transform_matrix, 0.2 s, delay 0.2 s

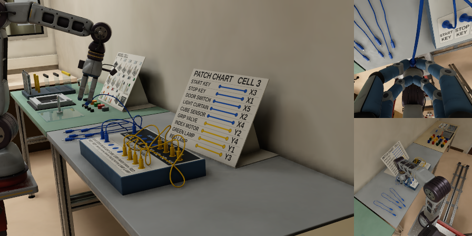R 634 -114 193, -31 12 -94, -32 -95 -1, 8, tips 18 -12 146, 18 12 146, -18 5 146, -18 -7 146. Base. Camera 219 -1824 510, 41 88 -23, 90 -43 -6
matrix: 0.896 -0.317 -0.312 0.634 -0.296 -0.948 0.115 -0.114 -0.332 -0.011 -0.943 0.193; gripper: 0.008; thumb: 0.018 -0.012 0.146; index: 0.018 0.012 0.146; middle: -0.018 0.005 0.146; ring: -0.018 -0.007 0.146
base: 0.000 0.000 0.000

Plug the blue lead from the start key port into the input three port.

matrix: 0.957 -0.290 -0.016 0.686 -0.289 -0.957 0.009 -0.193 -0.018 -0.004 -1.000 0.193; gripper: 0.000; thumb: 0.018 -0.006 0.143; index: 0.018 0.003 0.142; middle: -0.018 -0.005 0.141; ring: -0.018 0.003 0.142
